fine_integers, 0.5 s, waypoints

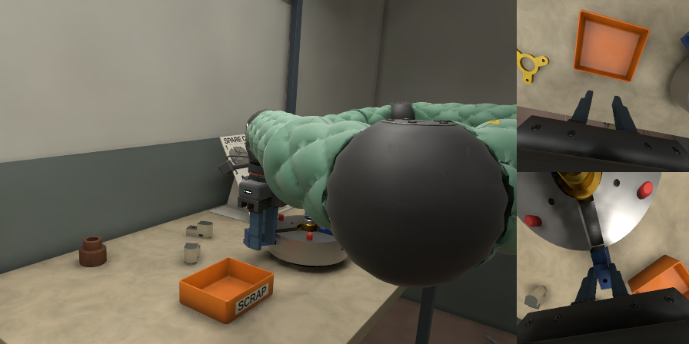R 788 217 96, 0 0 -100, -87 50 0, 23. L 650 403 151, 0 0 -100, 1 -100 0, 36. Base. Camera 208 1048 451, 57 -80 -21, -81 -59 5
78844,21737,9592,15709,-27200,-39,2283,64973,40282,15099,-31400,-96,-25,3583,0,0,0

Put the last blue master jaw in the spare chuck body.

76564,17886,9771,15712,-27181,-43,23,64977,40272,15109,-31406,-93,-32,3583,4,1,0
